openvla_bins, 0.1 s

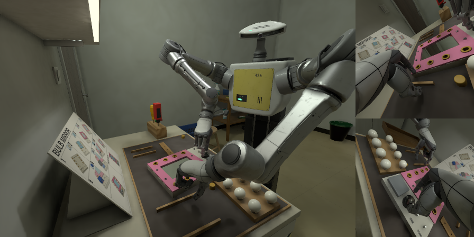R 125 148 738, 4 96 27, -46 26 -85, 24, tips 14 23 134, 16 79 135, 6 47 78, -11 43 70. L 34 232 524, -17 89 43, 80 37 -46, 27, tips 14 -21 134, 16 -81 135, 7 -47 81, -11 -43 71. Base. Camera 426, -5 -95 -29

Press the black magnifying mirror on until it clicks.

126 131 125 125 128 129 59 128 128 128 128 128 128 128 128 129 128 128 128 128 128 128 128 128 128 67 128 128 128 128 128 128 128 128 128 128 128 128 128 128 128
